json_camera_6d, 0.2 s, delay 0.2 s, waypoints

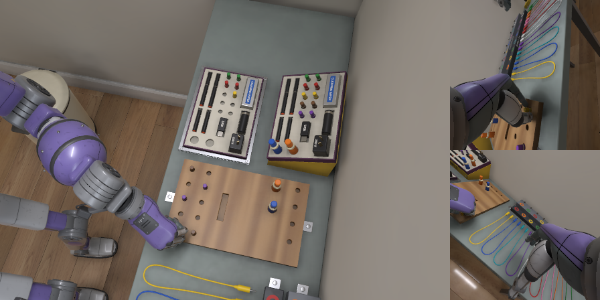R -203 349 709, -9 37 93, 99 10 5, 96, tips 15 -12 123, 21 106 124, 4 106 125, -13 107 122. L -111 173 902, 36 11 93, -58 -75 31, 6, tips 15 -32 124, 15 -62 125, 6 -43 74, -10 -40 66. Base. Camera 914, -2 -37 -93
{"right": {"position": [-0.203, 0.349, 0.709], "rotation": [0.069, -0.924, 0.375, 0.994, 0.097, 0.054], "gripper": 0.096, "thumb": [0.015, -0.012, 0.123], "index": [0.021, 0.106, 0.124], "middle": [0.004, 0.106, 0.125], "ring": [-0.013, 0.107, 0.122]}, "left": {"position": [-0.111, 0.173, 0.902], "rotation": [-0.733, 0.648, 0.208, -0.578, -0.754, 0.313], "gripper": 0.006, "thumb": [0.015, -0.032, 0.124], "index": [0.015, -0.062, 0.125], "middle": [0.006, -0.043, 0.074], "ring": [-0.010, -0.040, 0.066]}, "base": [0.000, 0.000, 0.000]}

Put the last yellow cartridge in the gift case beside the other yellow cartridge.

{"right": {"position": [-0.203, 0.349, 0.709], "rotation": [0.069, -0.924, 0.375, 0.994, 0.097, 0.054], "gripper": 0.096, "thumb": [0.015, -0.012, 0.123], "index": [0.021, 0.106, 0.124], "middle": [0.004, 0.106, 0.125], "ring": [-0.013, 0.107, 0.122]}, "left": {"position": [-0.110, 0.173, 0.901], "rotation": [-0.730, 0.652, 0.203, -0.581, -0.749, 0.319], "gripper": 0.000, "thumb": [0.015, -0.036, 0.125], "index": [0.017, -0.054, 0.126], "middle": [0.006, -0.043, 0.074], "ring": [-0.010, -0.040, 0.066]}, "base": [-0.001, 0.000, 0.000]}
